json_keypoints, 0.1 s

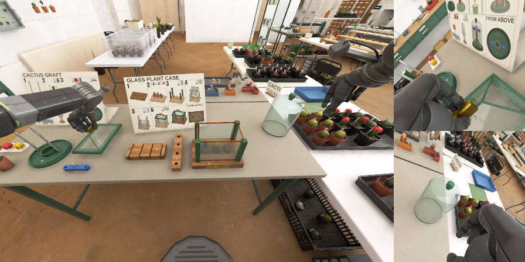R 460 -418 301, 0 0 -100, 88 -48 0, 16, tips 15 25 124, 15 69 126, 6 43 74, -10 40 66, -22 39 60. L 586 499 111, 1 5 -100, -21 -98 -5, 7, tips 16 -35 125, 21 -57 127, 4 -56 125, -13 -53 122, -28 -52 109. Base. Head -1 40. Camera 111 0 536, 72 -1 -69, -1 -100 0
{"right": {"points": [460.1, -417.3, 420.6, 444.6, -408.9, 300.6, 475.9, -426.2, 300.7], "thumb": [15.1, 25.3, 124.1], "index": [14.7, 68.8, 125.8], "middle": [6.2, 43.2, 74.1], "ring": [-9.9, 39.7, 66.0], "little": [-21.7, 39.0, 59.9]}, "left": {"points": [584.5, 492.7, 230.5, 583.1, 485.7, 109.9, 588.6, 512.0, 111.3], "thumb": [16.0, -34.6, 124.8], "index": [21.0, -57.3, 126.5], "middle": [4.1, -55.6, 125.3], "ring": [-12.6, -52.6, 122.0], "little": [-27.8, -51.9, 109.3]}, "base": [0.0, 0.0, 0.000], "head": [-0.012, 0.700]}

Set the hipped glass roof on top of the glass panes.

{"right": {"points": [459.2, -418.3, 420.4, 443.7, -409.6, 300.3, 475.2, -427.0, 300.4], "thumb": [14.9, 25.2, 124.1], "index": [14.5, 68.3, 125.8], "middle": [6.1, 43.4, 74.4], "ring": [-9.9, 39.7, 66.1], "little": [-21.5, 39.0, 59.9]}, "left": {"points": [578.4, 454.0, 269.3, 577.1, 450.5, 149.0, 583.6, 469.4, 150.0], "thumb": [16.6, -53.5, 117.8], "index": [20.2, -45.4, 122.4], "middle": [4.3, -52.0, 123.8], "ring": [-12.1, -49.1, 120.5], "little": [-27.7, -51.9, 109.3]}, "head": [-0.013, 0.700]}
